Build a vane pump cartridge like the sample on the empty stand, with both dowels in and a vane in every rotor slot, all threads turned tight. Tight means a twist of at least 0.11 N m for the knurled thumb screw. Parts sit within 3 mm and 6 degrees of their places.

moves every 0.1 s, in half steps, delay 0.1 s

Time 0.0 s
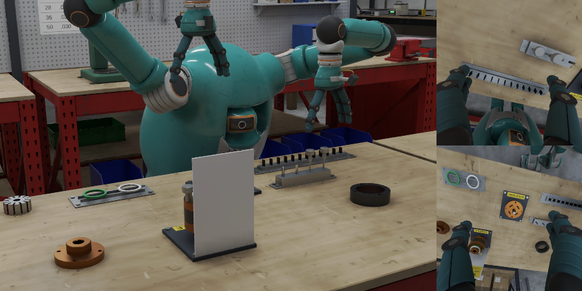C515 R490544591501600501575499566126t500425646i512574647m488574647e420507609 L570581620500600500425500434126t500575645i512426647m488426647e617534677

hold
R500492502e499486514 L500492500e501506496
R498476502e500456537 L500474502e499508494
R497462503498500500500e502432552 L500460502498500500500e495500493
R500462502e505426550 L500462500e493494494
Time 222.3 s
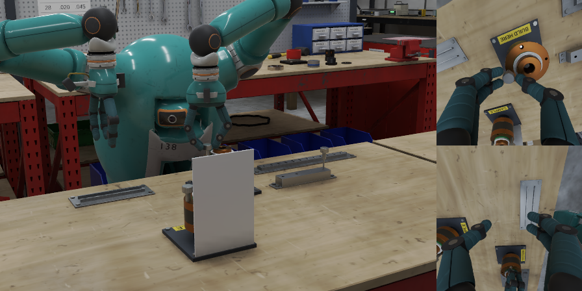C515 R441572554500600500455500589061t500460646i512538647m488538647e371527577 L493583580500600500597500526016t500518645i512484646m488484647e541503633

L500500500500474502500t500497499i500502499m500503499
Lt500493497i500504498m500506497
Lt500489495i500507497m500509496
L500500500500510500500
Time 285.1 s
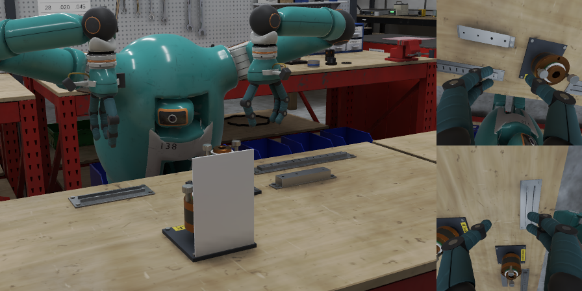C515 R441572554500600500455500589061t500460646i512538647m488538647e371526577 L533573601500600499418499443055t500536645i512465646m488465646e584523656

L604494559e549506599
L604496557e541508599
L589498550e528506585
L569498538
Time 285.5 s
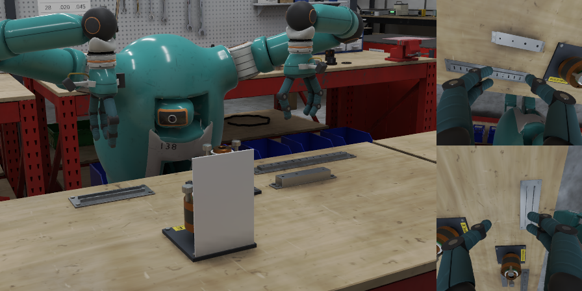C515 R441572554500600500455500589061t500460646i512538647m488538647e371526577 L555572613500600499418499443055t500536645i512465646m488464646e593524677

L541500523
L518498509
hold
hold
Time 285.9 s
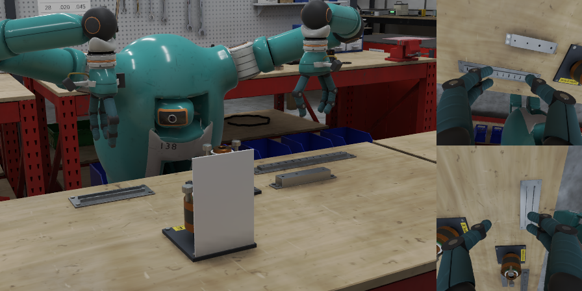C515 R441572554500600500455500589061t500460646i512538647m488538647e371526577 L561572616500600500418500443055t500536645i512465646m488464646e595525682

hold
hold
hold
hold
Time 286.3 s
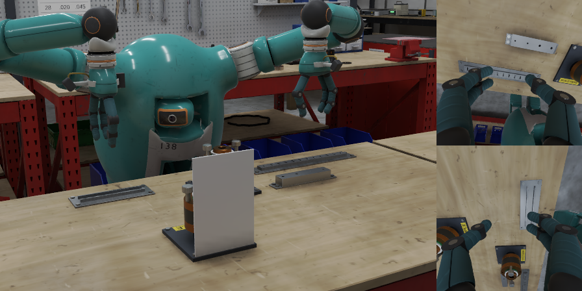C515 R441572554500600500455500589061t500460646i512538647m488538647e371526577 L561572616500600500418500443055t500536645i512465646m488464646e595525682

hold
hold
hold
hold
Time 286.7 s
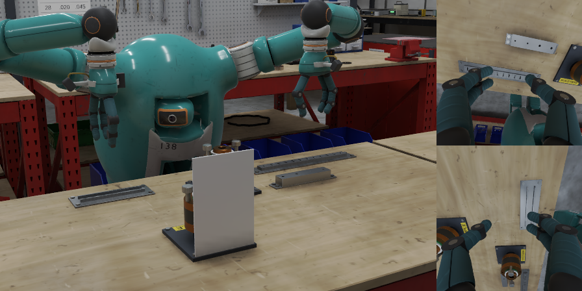C515 R441572554500600500455500589061t500460646i512538647m488538647e371526577 L561572616500600500418500443055t500536645i512465646m488464646e595525682

done
